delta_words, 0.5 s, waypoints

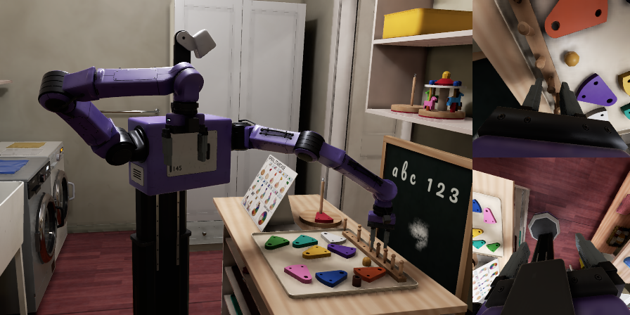R -131 246 1136, 0 100 0, -81 0 -59, 94. L 556 634 1508, 0 100 0, -94 0 33, 36. Base. Camera 1505, 1 21 98, 100 -3 0

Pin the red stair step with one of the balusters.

R right 0 L down 19 away 1 tipaway 0 B500500500
